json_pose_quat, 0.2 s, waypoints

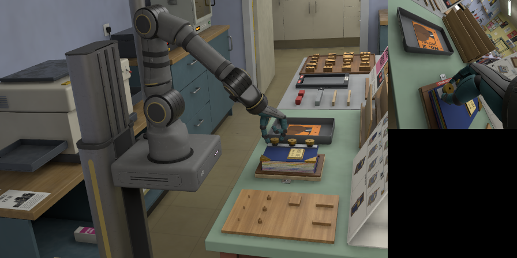R 397 -4 73, -1 0 -100, 85 52 -1, 17, tips 12 19 104, 13 60 105, 5 37 62. Base. Camera 635 -1274 588, -34 88 -34, 94 32 -10
{"arm": {"position": [0.397, -0.004, 0.073], "rotation": [0.005, -0.488, -0.873, 0.003], "gripper": 0.017, "thumb": [0.012, 0.019, 0.104], "index": [0.013, 0.060, 0.105], "middle": [0.005, 0.037, 0.062]}, "base": [0.000, 0.000, 0.000]}

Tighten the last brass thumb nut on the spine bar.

{"arm": {"position": [0.397, -0.005, 0.074], "rotation": [0.001, -0.194, -0.981, 0.001], "gripper": 0.018, "index": [0.013, 0.059, 0.105], "middle": [0.005, 0.037, 0.063]}}
